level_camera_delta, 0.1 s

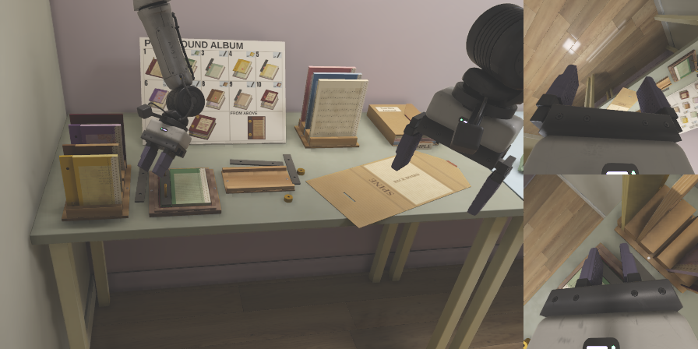R -197 595 908, -35 68 -65, -89 -2 45, 30. L 251 304 488, -17 99 -2, -76 -12 64, 94. Base. Camera 693, 5 54 84, 100 -9 0

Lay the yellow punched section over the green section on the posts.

R494494491499519501500 L500500500
